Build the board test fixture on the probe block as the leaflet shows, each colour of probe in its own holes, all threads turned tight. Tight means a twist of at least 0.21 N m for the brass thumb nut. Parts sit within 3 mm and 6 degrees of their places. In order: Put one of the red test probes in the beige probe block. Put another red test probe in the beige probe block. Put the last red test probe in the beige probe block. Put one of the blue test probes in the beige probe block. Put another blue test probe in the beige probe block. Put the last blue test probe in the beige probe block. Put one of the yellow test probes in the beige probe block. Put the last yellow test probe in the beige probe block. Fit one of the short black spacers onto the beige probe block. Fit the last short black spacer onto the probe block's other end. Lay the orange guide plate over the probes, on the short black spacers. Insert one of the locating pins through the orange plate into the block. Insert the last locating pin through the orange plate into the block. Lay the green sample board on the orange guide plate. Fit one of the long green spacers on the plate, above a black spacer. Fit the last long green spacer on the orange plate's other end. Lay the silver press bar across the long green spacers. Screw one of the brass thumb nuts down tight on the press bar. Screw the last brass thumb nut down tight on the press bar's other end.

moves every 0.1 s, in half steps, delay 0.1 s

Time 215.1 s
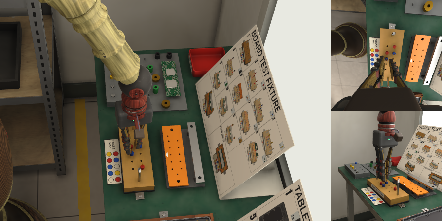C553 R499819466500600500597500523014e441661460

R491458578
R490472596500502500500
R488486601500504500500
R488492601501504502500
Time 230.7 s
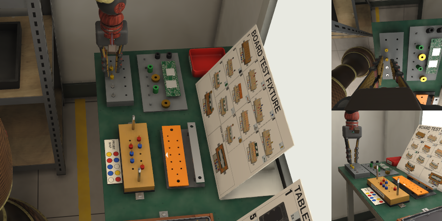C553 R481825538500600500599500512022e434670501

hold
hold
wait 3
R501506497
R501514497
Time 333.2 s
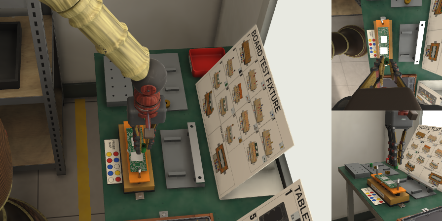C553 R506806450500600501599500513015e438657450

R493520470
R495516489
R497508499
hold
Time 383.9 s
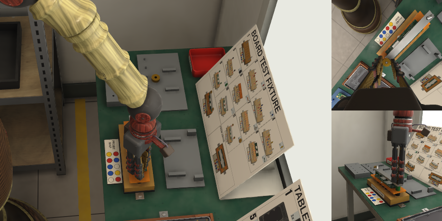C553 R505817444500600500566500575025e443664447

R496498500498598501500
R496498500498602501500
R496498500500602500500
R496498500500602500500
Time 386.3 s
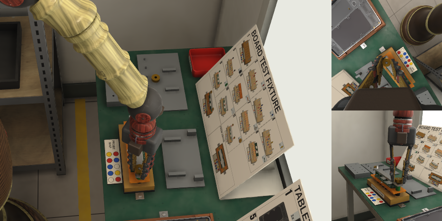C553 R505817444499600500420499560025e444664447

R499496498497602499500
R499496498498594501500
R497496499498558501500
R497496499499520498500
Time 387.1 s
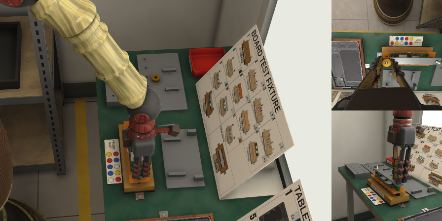C553 R505818444500600501482499598025e443664447

hold
hold
hold
hold
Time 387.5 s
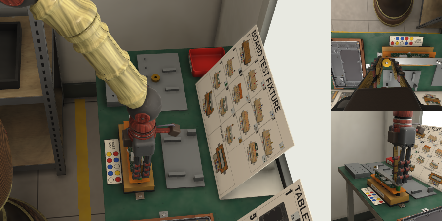C553 R505817444500600500482500598035e444664447

R498498501500492500500
R498498501502454499500
R498496501502412499500
R497496499500394500500
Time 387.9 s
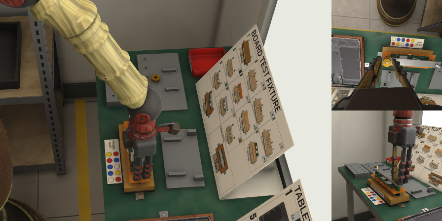C553 R505818444500600501459500591035e444664447

R497496499500390500500
R496496502502390499500
R496496502502390499500
R497496499502390499500
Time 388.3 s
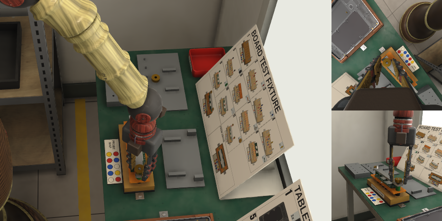C553 R505818444500600500405500531035e444664447

R497496499502390499500
R498496501500390500500
R498498501499392498500
R498498501502392499500
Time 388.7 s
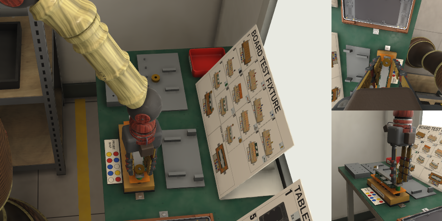C553 R505817444500600500414500450035e444664448

R496496500502390499500
R497496499500390500500
R497496499500390500500
R498496501502390499500
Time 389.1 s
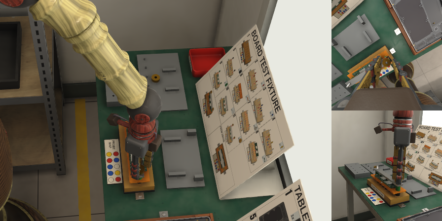C553 R505818444500600500479500402035e444664447

R498496501502390499500
R498496501499392498500
R498496501499392498500
R496496500500390500500
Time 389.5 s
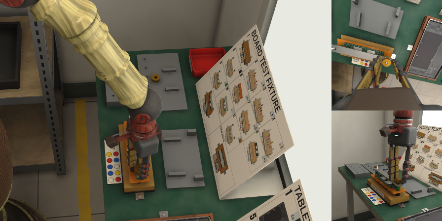C553 R505818444500600500558500419035e443664448

R496496500502390499500
R498498501502390499500
R498498501500390500500
R498496501500390500500
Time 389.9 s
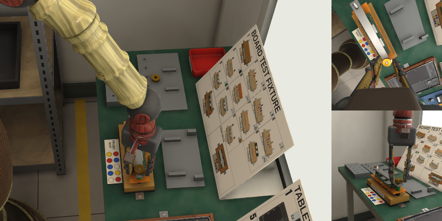C553 R505818444500600500599500489035e444664447

R498496501502392499500
R497496499502392499500
R496496500499398498500
R496496502499436498500
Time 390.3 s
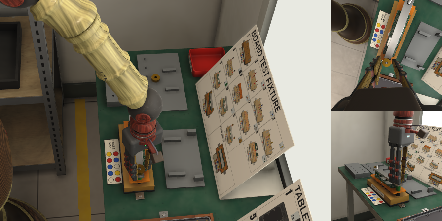C553 R505818444500600500575500566035e443664447

R496496502500478500500
hold
R499496498500500500464
hold
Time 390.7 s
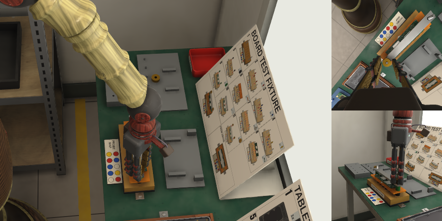C553 R505818444500600500562500579035e443664447

hold
R496498502
hold
hold
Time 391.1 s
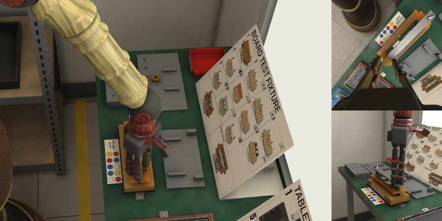C553 R505818444500600500562500579030e444664448

hold
hold
R496496500500508500500
R496496500500544500500
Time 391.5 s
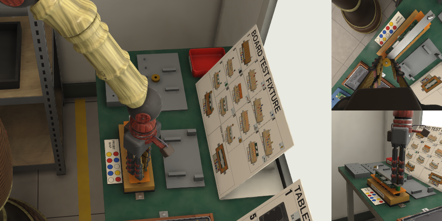C553 R505818444500600500562500578025e443664448

R496496500500582500500
R496496500500600500500
R496496500500602500500
R496496500498602501500
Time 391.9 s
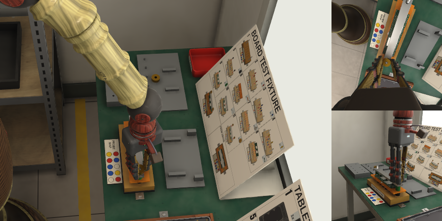C553 R505818444500600500596500529025e443664447

R496496500498602501500
R496496502500602500500
R496496502500604500500
R496496502500604500500
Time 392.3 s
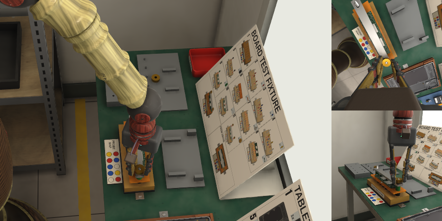C553 R505818444500600500589500454025e443664447

R496496502500602500500
R498496501500602500500
R498496501500602500500
R498496501500602500500
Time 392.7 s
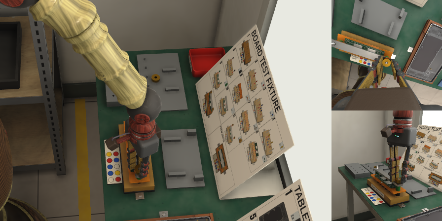C553 R505818444500600500530500405025e443664447

R498496501500602500500
R498496501498602501500
R498496501498602501500
R498496501500602500500
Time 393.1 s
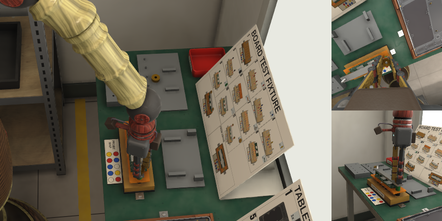C553 R505818444500600500455500411025e444664447

R498496501500602500500
R500496500500602500500
R500496500498602501500
R500496500498602501500
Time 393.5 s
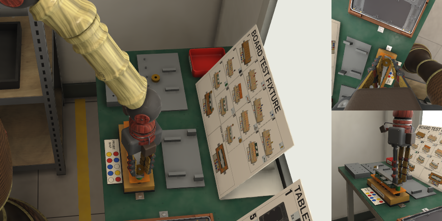C553 R505818444500600501405500468025e444664447

R500496500498602501500
R500496500497602499500
R499496498497600499500
R499496498499600498500
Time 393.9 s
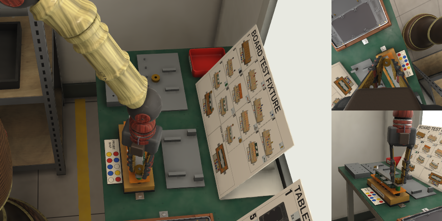C553 R505818444500600500410500544025e444664448

R499496498499602498500
R499496498500602500500
R497496499498596501500
R497496499498560501500
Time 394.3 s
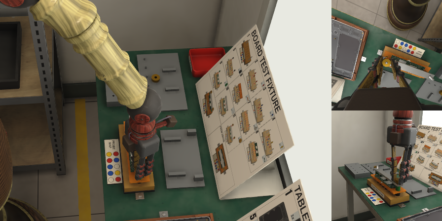C553 R505818444500600501466499594025e444664447

hold
hold
hold
R497496499499500498510
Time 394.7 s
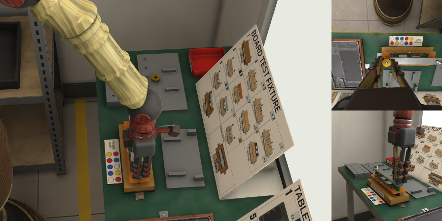C553 R505818444500600501483499598025e444664447

hold
hold
hold
hold
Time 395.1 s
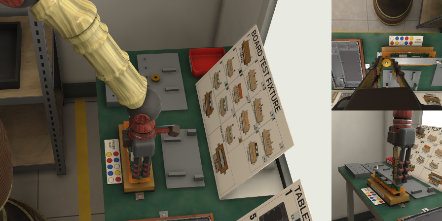C553 R505818444500600501483500599028e444664447

R497496499
hold
hold
R498496501500474500500
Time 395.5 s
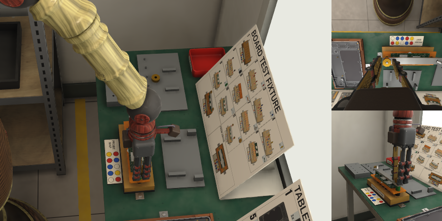C553 R505818444500600500483500598035e444664447

R498496501500430500500
R498496501500400500500
R496498500500392500500
R496498500500390500500
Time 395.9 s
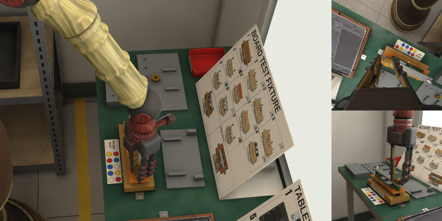C553 R505818444500600500426500567035e444664447

R496496502502390499500
R498496501502390499500
R497496499500392500500
R497496499500392500500
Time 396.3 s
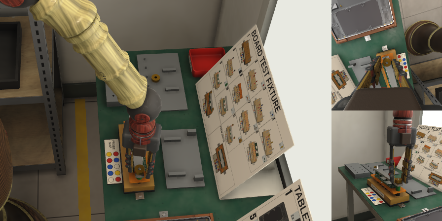C553 R505818444500600500400500490035e444664447

R498496501502390499500
R498496501502390499500
R497496499500390500500
R497496499500390500500
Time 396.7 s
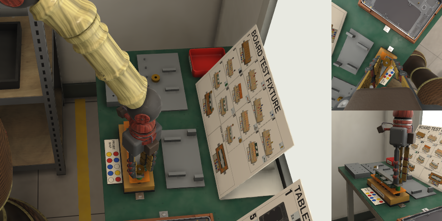C553 R505818444500600500441500419035e444664447

R496498502500390500500
R496498502502392499500
R498496501502392499500
R497496499500390500500
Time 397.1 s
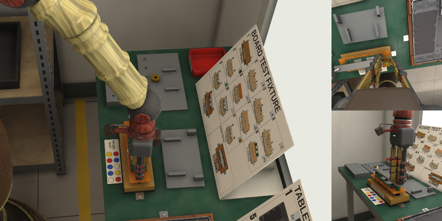C553 R505818444500600501520501402035e444664447

R497496499500390500500
R498496501502390499500
R498496501502390499500
R496496500499390498500
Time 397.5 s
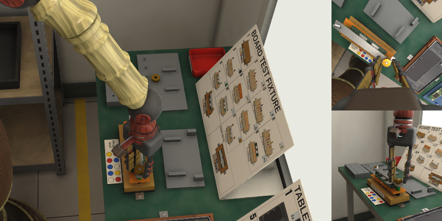C553 R505818444500600501586501449035e444664447

R496498500499390498500
R498496501502392499500
R498496501502392499500
R498496501500390500500
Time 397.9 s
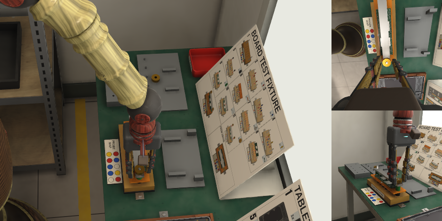C553 R505818444500600500596500529035e444664447

R496498502500390500500
R498496501502416499500
R497496499502460499500
hold
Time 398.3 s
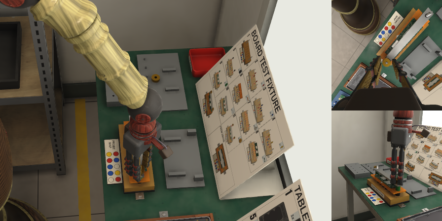C553 R505818444500600501562500578035e444664447

hold
R496496502499500498465
Re513500501
hold
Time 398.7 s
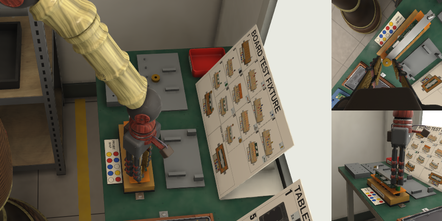C553 R505818444500600500562500578035e444664447

hold
hold
hold
hold
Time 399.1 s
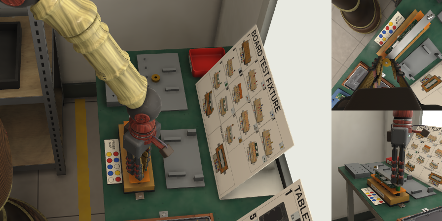C553 R505818444501600500562499578026e444663447

hold
R497496499500524500500
R497498499498566501500
R497498499498594501500
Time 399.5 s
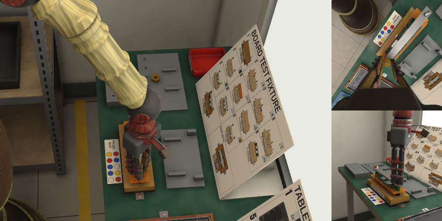C553 R505818444501600500578499562025e444663447

R496496500498602501500
R496496500500604500500
R496496500501604502500
R496496500501604502500
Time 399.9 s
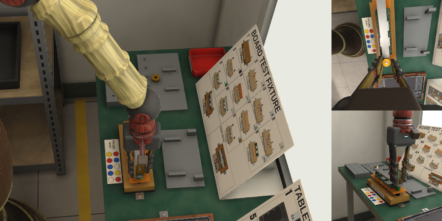C553 R505818444501600500599499488025e444663447

R496496500498604501500
R496496502498604501500
R496496502501604502500
R496496502500604500500
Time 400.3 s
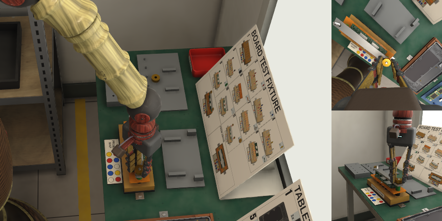C553 R505818444500600500561500421025e444663447

R498496501500604500500
R498496501500604500500
R498496501500604500500
R498496501500602500500
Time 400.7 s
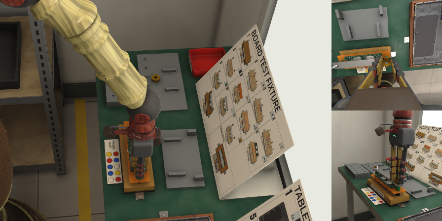C553 R505818444500600500487500401025e444664447

R498496501500602500500
R498496501500604500500
R498496501498604501500
R498496501498604501500
